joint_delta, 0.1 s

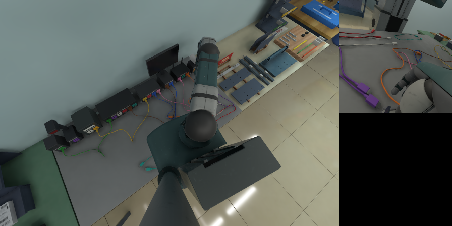R joints 36 85 46 89 -156, 455 -317 52, -21 -15 -97, -58 81 0, 16, tips 15 25 124, 15 68 126, 7 44 74. Torso joints 778. Base. Head -24 69. Camera -9 150 903, 33 -15 -93, -41 -91 0

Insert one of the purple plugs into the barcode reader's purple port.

R503499504497500499t500500500i500500500m500500500 B500500500
